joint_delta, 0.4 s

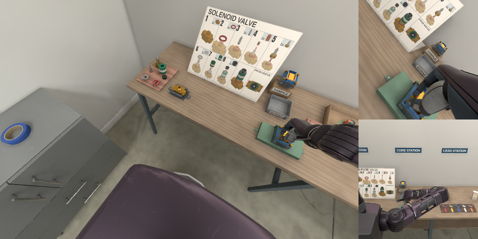R joints 101 60 -123 123 43 -50 73, 471 -183 780, 0 0 -100, 98 20 0, 0, tips 13 30 104, 14 47 105, 6 38 53, -9 36 47, -18 35 43. Torso joints 532. Base. Camera 107 33 1236, 42 26 -87, 53 -85 0

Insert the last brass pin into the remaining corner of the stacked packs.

R480496501493479506511501t502512496i502488495m500500500r500500500l500500500 B500500500
